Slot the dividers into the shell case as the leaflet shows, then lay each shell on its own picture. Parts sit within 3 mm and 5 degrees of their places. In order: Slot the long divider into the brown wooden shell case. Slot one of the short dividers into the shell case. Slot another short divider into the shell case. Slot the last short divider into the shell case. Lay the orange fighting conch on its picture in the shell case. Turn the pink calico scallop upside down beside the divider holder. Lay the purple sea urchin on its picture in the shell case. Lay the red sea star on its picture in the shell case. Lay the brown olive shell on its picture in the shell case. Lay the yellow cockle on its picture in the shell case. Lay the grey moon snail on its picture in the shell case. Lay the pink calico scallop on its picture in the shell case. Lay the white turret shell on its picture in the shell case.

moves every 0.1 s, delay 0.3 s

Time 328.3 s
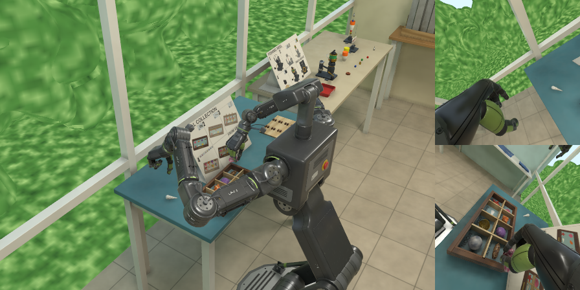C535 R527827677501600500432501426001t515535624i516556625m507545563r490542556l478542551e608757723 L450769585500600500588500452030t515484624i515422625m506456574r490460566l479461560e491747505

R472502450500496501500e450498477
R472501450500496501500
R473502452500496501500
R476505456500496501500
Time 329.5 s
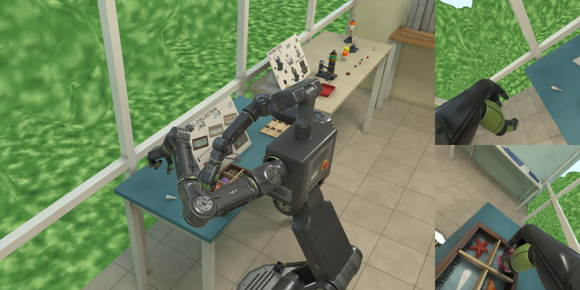C535 R497834628500600501443501418001t515535624i516556625m507545563r490542556l478542551e560761698 L450769585501600500588500452030t515484624i515422625m506456574r490460566l479461560e491747505

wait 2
R502499501
hold
R502499501
hold
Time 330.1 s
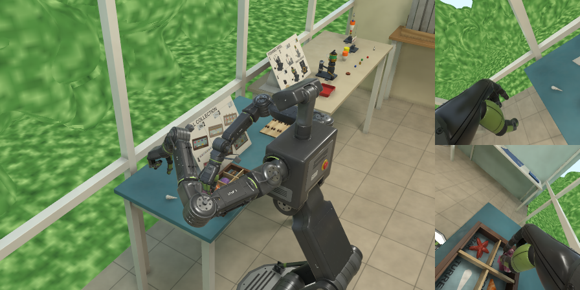C535 R497835628500600500443500418001t515535624i516556625m507545563r490542556l478542551e560762699 L450769585501600501588500452030t515484624i515422625m506456574r490460566l479461560e491747505

hold
R502503499501499501500
R502507498501498501500
R502511498
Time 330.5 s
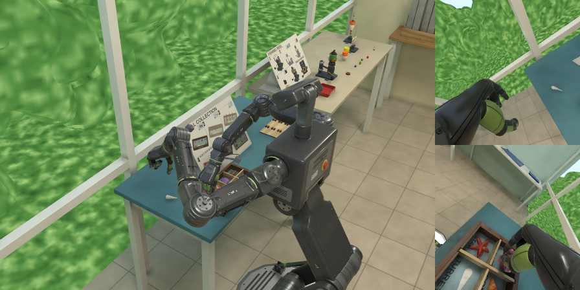C535 R498835628500600500443500418001t515535624i516556625m507545563r490542556l478542551e560762699 L450769585501600501588500452030t515484624i515422625m506456574r490460566l479461560e491747505

R502513499
R502513500
R501510500
R501507500
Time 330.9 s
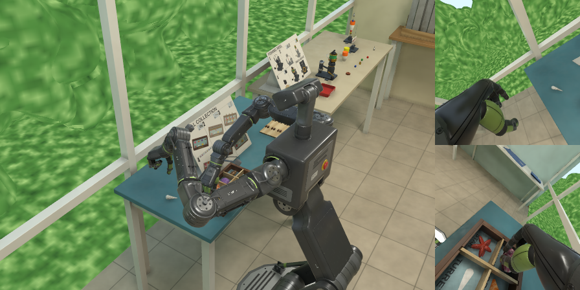C535 R498839627500600501444501417001t515535624i516556625m507545563r490542556l478542551e560764698 L450769585501600501588500452030t515484624i515422625m506456574r490460566l479461560e491747505

R502504500
R502502500
R501501500
hold
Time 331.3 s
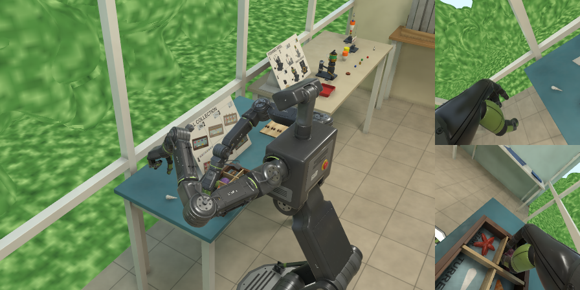C535 R498843627500600501444501417001t515535624i516556625m507545563r490542556l478542551e559767697 L450769585501600501588500452030t515484624i515422625m506456574r490460566l479461560e491747505

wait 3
R502499500
R502500499
hold
R501500500
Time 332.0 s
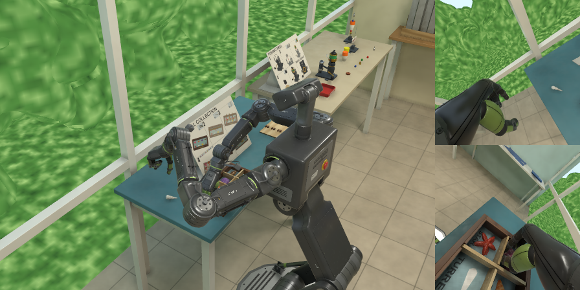C535 R498844627499600501444501417001t515535624i516556625m507545563r490542556l478542551e559767697 L450769585501600501588500452030t515484624i515422625m506456574r490460566l479461560e491747505

R501501500
hold
R501499500t501512496i502489496r500501500
hold
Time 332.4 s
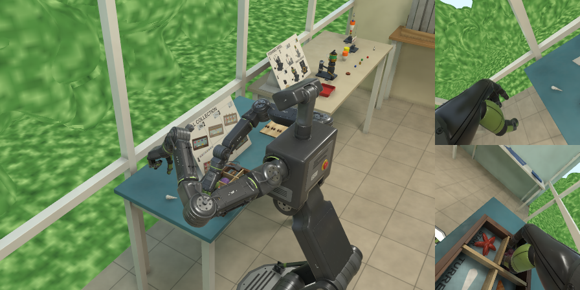C535 R498844627499600501444501417001t515534624i516556625m507545563r490542556l478542551e559768697 L450769585501600501588500452030t515484624i515422625m506456574r490460566l479461560e491747505

hold
hold
hold
hold
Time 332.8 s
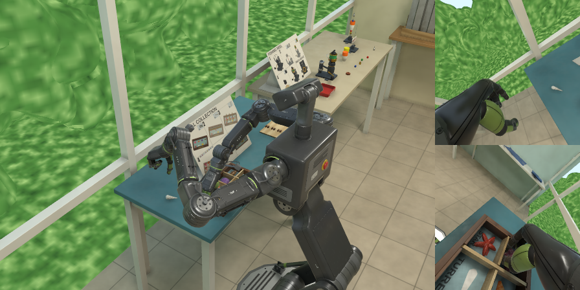C535 R498844627499600501444501417001t515534624i516556625m507545563r490543556l478542551e559768697 L450769585501600501588500452030t515484624i515422625m506456574r490460566l479461560e491747505

Rt501511496i501490496 L501505505500503500500t500495500i500504500
Rt501507498i501495498m500499503r500499502l501499502 L501513512500507500500
Rt501500499i500503499m500497505r500498507l501497504 L500524520500512500500i500504500
Rt500496500i499507500m500499509r500498508l500499505 L500533527500517500500t500496500i500504500
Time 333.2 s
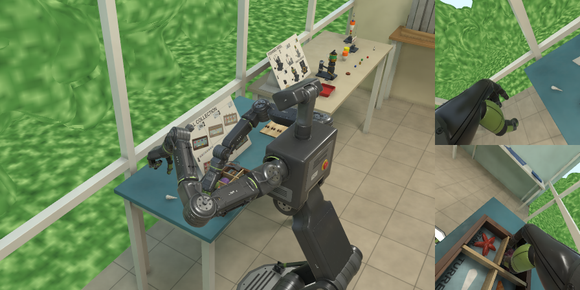C535 R498844627499600501444501417001t515534624i516556625m507545563r490543556l478542551e559768697 L450769586500600501588500452030t515484624i515422625m506456574r490460566l479461560e491747505

R502498501i498508500l500499504 L499538531500520501500t500496500i500504500
Ri499506501r500499504 L499541534501521501500m500500499l500500499
R501497500i499505501m500500502r500500502l500500502 L500543535501522500500m500500501l500500501
Ri499504501m499500502l500500502 L500544535501522500500t500497499i500504499m500500499l500500499e484499523
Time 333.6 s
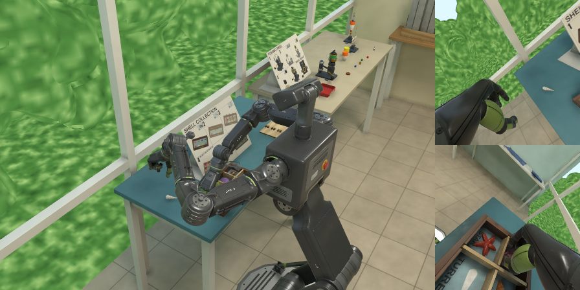C535 R498844627500600501444501417003t515533624i516559625m507543570r490541563l478540555e559768697 L449781595501600500576499435022t515478624i515428625m506456574r490460566l479461560e489747507

R500497499i499504500r500500501 L499543535501522501500t500501500i500499500m500500501l500500501e483498527
R501495499 L499542534501522501500t500497500i500503500m500500499r500500499l500500499
R501489499l501500501 L499543535501522500500t500494499i500505499m500500497r500500497l500500497
R501482500500499500500i499505501 L499543535501521500500l501500497
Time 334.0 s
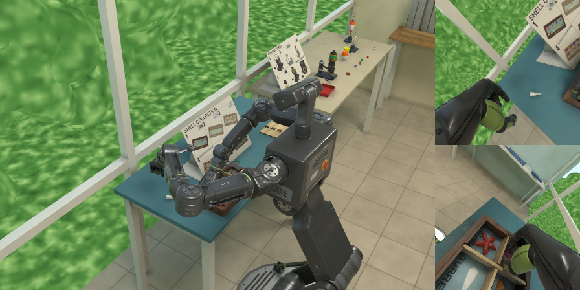C535 R498844627499600501444501417008t515530624i515562625m506543574r490541566l478540558e559767697 L448801611500600499550499414016t515475624i515431625m506456574r490460566l479461559e483747516

R502471506500494500500i499503501l501499501 L499541532502520501500t500503500i500498500m500500501r500500501l500500501
R503463514500488500500i500499500 L500538528502518501500l500500502
R503465525500479500500 L500531520501512501500l500500502
R504473534500471500500i500498500 L501523512501507501500e496512518
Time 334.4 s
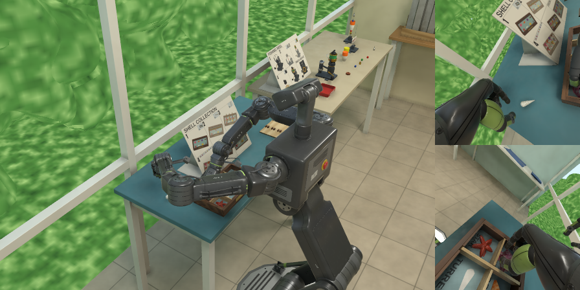C535 R498838627499600501446501416010t515530624i515566625m506544574r490540566l479540559e559765698 L447820626500600499520499402009t515470623i516435624m507456571r490460563l479461557e475750532

R505478538500466499500i500499500 L501514506m500500501e498507510
R506478538500465499500 L501507502500501500500
R506479538500465500500 L502503500
R505478539500465500500 L502499500
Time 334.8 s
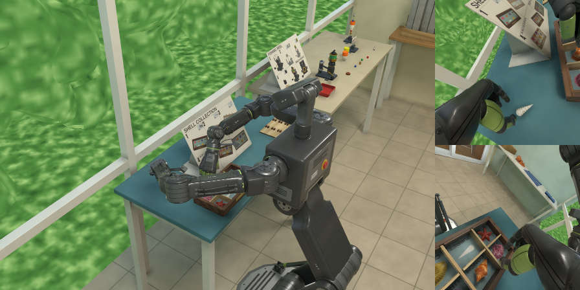C535 R499824639499600501478501402009t515530624i515564625m506544574r490540566l479539560e564764702 L446833633499600501503501400017t515476624i516431625m506456574r490460566l478461559e471758543

R505479539500465499500
R505479539500465499500
R505479539501465500500
R505480539501465500500
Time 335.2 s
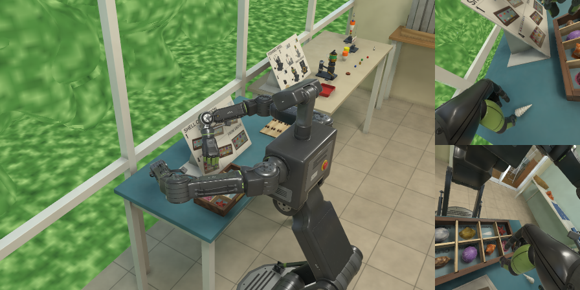C535 R501815656498600500531501405009t515530624i515564625m506544574r490540566l479539560e562763701 L446835634499600500503500400018t515476624i516430625m507456574r490460566l478461559e471759544

R506482535501468499500e486479481
R506483532502471500500e488469483
R508482532502470500500e492460482
R512482533502468500500e496461485
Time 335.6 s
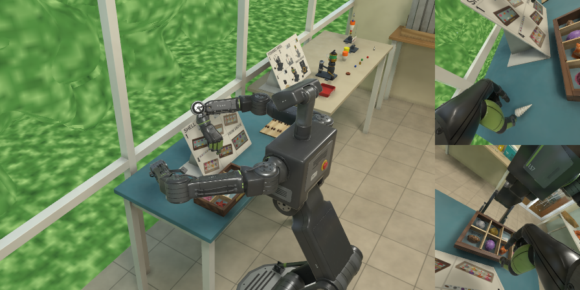C535 R503806673499600498574500433009t515530624i515564625m506544574r490540566l479539560e556758694 L446835634500600500503500400018t515476624i516430625m507456574r490460566l478461559e471759544

R515480532501466500500e503467493
R518481531500465500500e510474503
R521483530500465500500
R523484528501466500500
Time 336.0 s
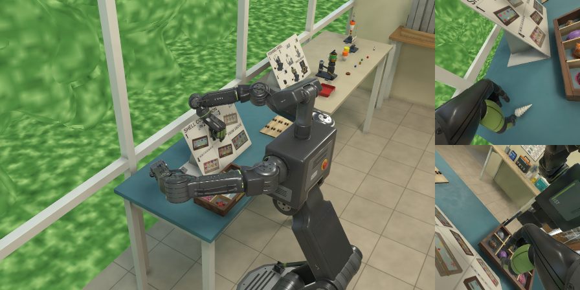C535 R506799687499600500596501473009t515530624i515564625m506544574r490540566l479539560e554741689 L446835634500600500503500400018t515476624i516430625m507456574r490460566l478461559e471759544

R524484526501466500500
R525484524500465500500
R526484523500465500500
R528484523501466500500
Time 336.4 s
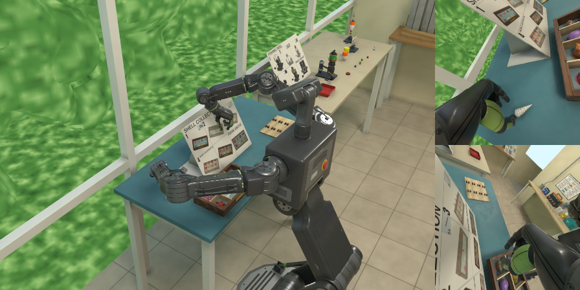C535 R515791699499600499597501526009t515530624i515564625m506544574r490540566l479539560e562729694 L446835634500600500503500400018t515476624i516430625m507456574r490460566l478461559e471759544

R529485523501466500500e544481517
R530485522500466499500
R531485521500466499500
R532486520500466500500
